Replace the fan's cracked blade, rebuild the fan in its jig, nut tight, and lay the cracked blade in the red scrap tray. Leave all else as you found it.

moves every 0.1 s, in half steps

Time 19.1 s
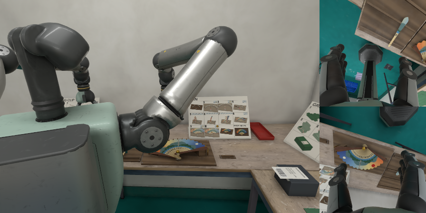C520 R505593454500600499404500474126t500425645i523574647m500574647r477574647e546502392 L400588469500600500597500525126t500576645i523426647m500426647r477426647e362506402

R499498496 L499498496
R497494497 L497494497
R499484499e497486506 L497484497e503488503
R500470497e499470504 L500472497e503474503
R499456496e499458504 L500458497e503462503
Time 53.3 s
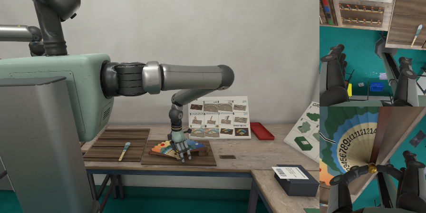C520 R517647461503600495559494419013t500483628i523577646m500514630r477578645e558534420 L335554498500600499599500489126t500576645i523426647m500426647r477426647e291478439

R500498500500390500500
R500498500501408499500
R500498497500452500500
R500498497500486500500
hold
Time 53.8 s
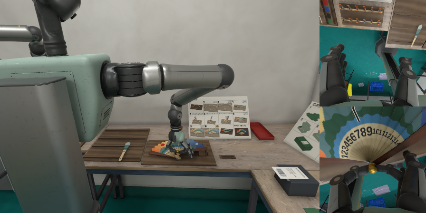C520 R517647461505600498595495469013t500483628i523577646m500514630r477578645e558533420 L335554498500600500599500489126t500576645i523426647m500426647r477426647e291478439

hold
Rt500503498m500494497
Rt500501500m500499500
Rt500499500m500501500
hold
Rt500499500
Rt500498500m500501500
Rt500497500m500502500
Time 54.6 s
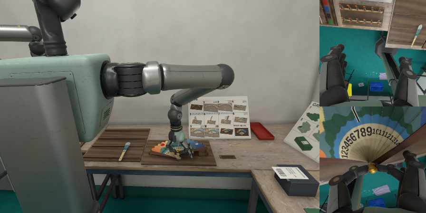C520 R517647461505600498595494469018t500481629i523577646m500516631r477578645e558533420 L335554498500600499599500489126t500576645i523426647m500426647r477426647e291478439

hold
Ri500503499r500503499
Rt500501500i500510495r500510495
R499500499500522500500t500501500i500514492r500514492
R499498499500568500500i500517489r500517489
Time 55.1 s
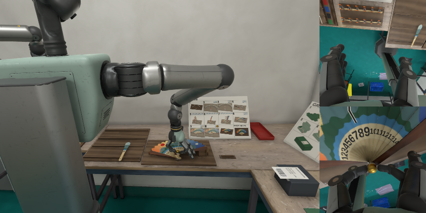C520 R517647461505600497590494456020t500480629i523588640m500518631r477589640e557534420 L335554498500600500599500489126t500576645i523426647m500426647r477426647e291478439

R500498497500602500500i500513491m500501500e499502504
R499498496501612501500i500511492r500510492
R499498499503616500500
R499500499500618500500e500500500
R499500499500614500500
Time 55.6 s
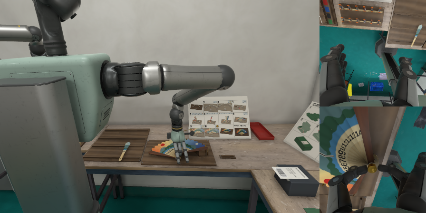C520 R517647461500600495505495400021t500480629i523601630m500519631r477601630e558534419 L335554498500600500599500489126t500576645i523426647m500426647r477426647e291478439

R497498500500616500500
R497498497500614500500
R499498499500616500500
R499498499500618500500
R499498499500616500500e503498489
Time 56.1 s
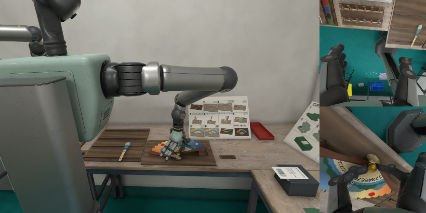C520 R516647461496600497421495439021t500480629i523601630m500519631r477602630e559535415 L335554498500600499599500489126t500576645i523426647m500426647r477426647e291478439

R499500499500616500500
R500498500501616499500
R500498500500614500500
R500498500501614501500
R500500497500616500500
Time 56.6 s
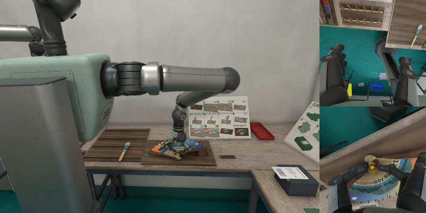C520 R516647462495600503414495551021t500480629i523601630m500519631r477602630e559536411 L335554498500600499599500489126t500576645i523426647m500426647r477426647e291478439

R500500497500616500500e501498499
R500498500500616500500i500501499r500501499
R500498500501616499500
R500500497500616500500
R500498497500614500500
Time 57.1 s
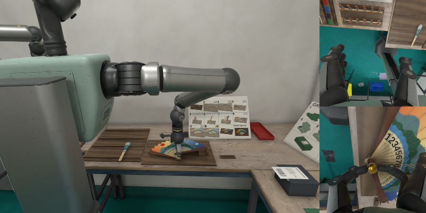C520 R517648462500600505495495600021t500480629i523602630m500519631r477602629e559536411 L335554498500600499599500489126t500576645i523426647m500426647r477426647e291478439

R501498499500592500500
R499498499501550499500
hold
hold
hold
Rt500503501m500496500
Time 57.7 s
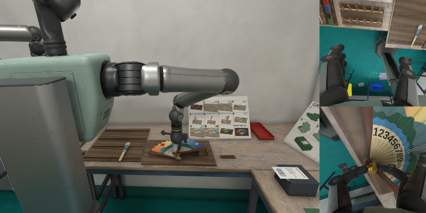C520 R517647462502600505537495593021t500480629i523602629m500519631r477603629e559537412 L335554498500600499599500489126t500576645i523426647m500426647r477426647e291478439

Rt500505501m500495500
Rt500505500m500495499
Rt500500499m500499499
Rt500501498i500499501m500495497r500498502
Rt500503497i500495504m500491495r500494505
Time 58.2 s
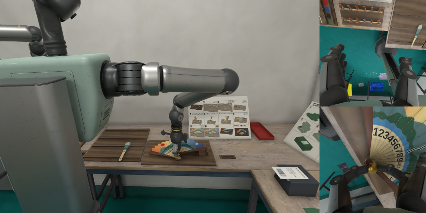C520 R517647462502600505537495593015t500482629i523602630m500515630r477602630e559537412 L335554498500600500599500489126t500576645i523426647m500426647r477426647e291478439

Rt500505497i500494505m500489495
Ri500494505m500491495r500494505
R500498497500490500500t500506497i500494505m500491496r500494505
R500498497500468500500i500494505r500493505e501492501
R499498499500440500500i500493505r500493505
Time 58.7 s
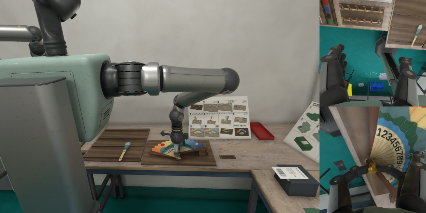C520 R517647462502600505521495598014t500483628i523593637m500514630r477592638e559536412 L335554498500600499599500489126t500576645i523426647m500426647r477426647e291478439

R499498499500412500500r500493504
R499498499499396501500r500493504
R499498499499390501500i500497501r500494503
R499498499500390500500i500497502r500494503
R497498497500390500500i500496502r500495503e500496506
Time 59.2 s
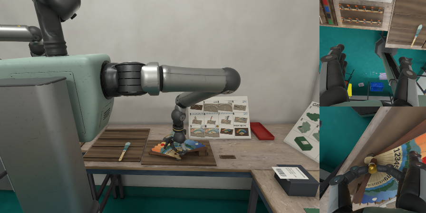C520 R516647462496600504430495572014t500483628i523587641m500514630r477582643e559536410 L335554498500600500599500489126t500576645i523426647m500426647r477426647e291479439

R497498497500388500500i500495502r500495502
R499498499500390500500i500498501
R500498497500388500500i500497502
R500498497500388500500i500496502r500499500e497496517
R500498497500388500500i500497501
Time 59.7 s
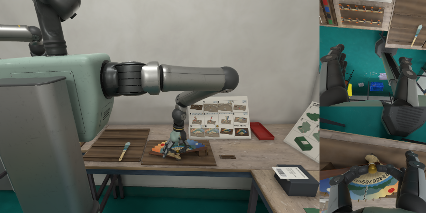C520 R516647461495600498403494476014t500483628i523580644m500514630r477578645e559535413 L335554498500600500599500489126t500576645i523426647m500426647r477426647e291478439

R500498497500390500500
R499498496500392500500i500499500
R500498497500390500500i500498501e496496521
R500498497500388500500
R500498497501388499500
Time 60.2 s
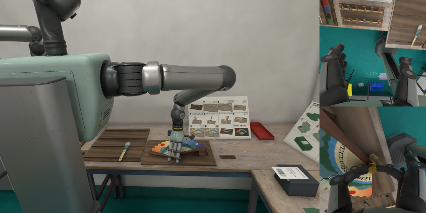C520 R516647461498600495470494405014t500483628i523578645m500514630r477577645e558535417 L335554498500600499599500489126t500576645i523426647m500426647r477426647e291478439

R500498497501388499500
R500498497500388500500e496492518
R500498500500390500500
R500498500500390500500
R500498497500392500500
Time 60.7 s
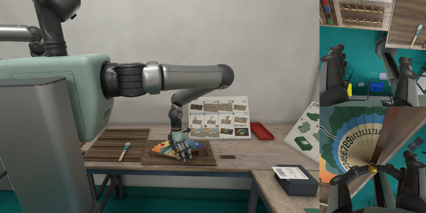C520 R517647461503600496567495426014t500483628i523578645m500514630r477577645e558534420 L335554498500600499599500489126t500576645i523426647m500426647r477426647e291479439

R500498497500388500500
R501500499500410500500
R500498497500454500500
hold
R500498500500498500500
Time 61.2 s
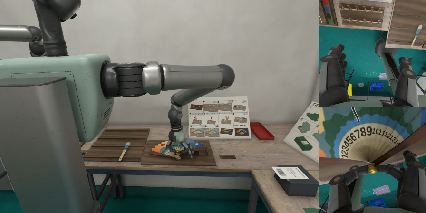C520 R517647461505600498595495469014t500483628i523578645m500514630r477577645e558534419 L335554498500600500599500489126t500576645i523426647m500426647r477426647e291479439

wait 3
Rt500505498m500492496
Rt500502500m500497499
Rt500499500m500500501
Rm500501500
Rt500499499
R500500497t500499499m500501499
Rt500498500i500502499m500502500r500502499
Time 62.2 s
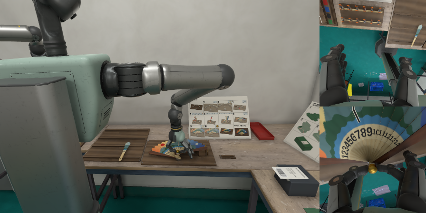C520 R517647461505600498595495469017t500481628i523578645m500516631r477577645e558534419 L335554498500600499599500489126t500576645i523426647m500426647r477426647e291479439

Rt500498500m500502500
R499498499500506500500
R499498499500544500500
R497498497501588499500i500504498r500505498e499500507
R499498496501610499500t500500501i500513493r500514493
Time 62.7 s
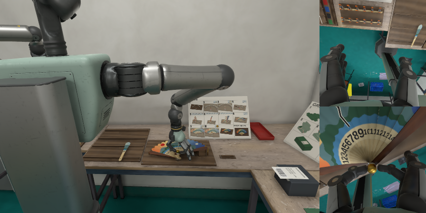C520 R517647461504600497580495440021t500480628i523580644m500518631r477580644e558534420 L335554498500600500599500489126t500576645i523426647m500426647r477426647e291478439

R499498499500616500500i500514492r500515492
R499500499500616500500i500511493e501502499
R499500499500616500500i500507495r500506495
R499498499500618500500i500507495r500505495
R499498499500618500500
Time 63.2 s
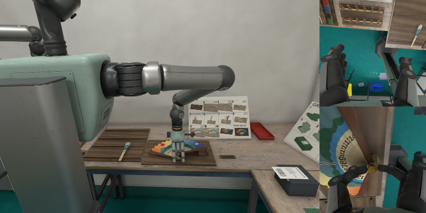C520 R517647461499600494485494401021t500479629i523597634m500518631r477596635e558535418 L335554498500600499599500489126t500576645i523426647m500426647r477426647e291478439

R497498497501616501500r500504497e501496490
R499498499503616500500i500502498r500503498
R499498499501616499500i500503497r500503498
R499500499500614500500i500504497
R500498500500616500500
